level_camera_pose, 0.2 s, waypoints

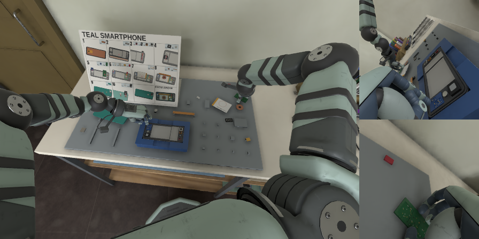R 308 620 519, 1 100 0, 66 -1 76, 15, tips 14 20 91, 14 58 92, 6 37 60, -8 34 54. L -135 564 340, 29 96 3, -96 29 -8, 0, tips 18 -37 67, 14 -40 104, 5 -36 62, -8 -33 56. Base. Head -18 57. Camera 630, 0 84 54, 100 0 0
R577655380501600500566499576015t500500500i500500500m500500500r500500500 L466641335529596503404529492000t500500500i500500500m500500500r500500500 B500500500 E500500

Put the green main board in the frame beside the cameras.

R577655380501600500565499576000t500503499i500497499m500500497r500500498 L466640336529596503405529492000 E501500
